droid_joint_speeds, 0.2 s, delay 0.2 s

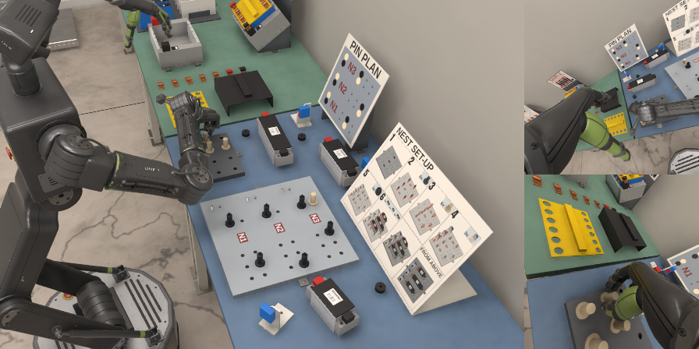R joints 57 14 -69 95 33 -75 43, 502 51 26, 1 -1 -100, 88 48 0, 28, tips 15 25 125, 24 68 126, 7 68 126, -10 40 66, -21 38 59. L joints 139 25 -84 106 104 -98 83, 360 37 434, 0 0 -100, -100 0 0, 96, tips 15 12 123, 21 -106 124, 4 -106 125, -13 -107 122, -28 -104 102. Torso joints 447. Base. Camera -74 -1247 1174, 38 62 -69, 85 -53 0

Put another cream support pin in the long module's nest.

[-0.03, 0.03, 0.01, 0.04, -0.06, 0.02, 0.05, 0.70, 0.000, 0.000, 0.000, 0.000, 0.000, 0.000, 0.000, 0.000, 0.000, 0.000, 0.000, 0.000, 0.000, 0.000, 0.000, 0.00, 0.00, 0.00, 0.00, 0.00, 0.00, 0.00, 0.00, 0.000, 0.000, 0.000, 0.000, 0.000, 0.000, 0.000, 0.000, 0.000, 0.000, 0.000, 0.000, 0.000, 0.000, 0.000, 0.000, 0.000, 0.000, 0.00]
